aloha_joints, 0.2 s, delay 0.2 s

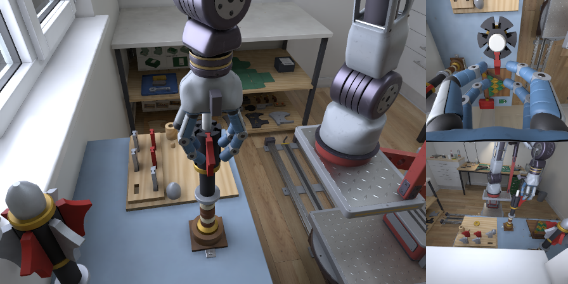R joints -27 11 103 0 66 -153, 727 217 344, 0 -1 -100, -100 0 0, 31, tips 18 -24 146, 18 23 146, -18 20 146, -18 -19 146. Torso joints 364. Base. Camera 790 617 686, -13 -77 -63, -99 16 1
[-0.473, 0.199, 1.793, -0.008, 1.156, -2.666, 0.25, 0.018, -0.024, 0.146, 0.018, 0.023, 0.146, -0.018, 0.020, 0.146, -0.018, -0.019, 0.146, 0.364, 0.000, 0.000, 0.000]

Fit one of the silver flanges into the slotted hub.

[-0.452, 0.219, 1.662, -0.006, 1.269, -2.446, 0.31, 0.018, -0.027, 0.147, 0.018, 0.027, 0.146, -0.018, 0.027, 0.147, -0.018, -0.027, 0.147, 0.364, 0.000, 0.000, 0.000]
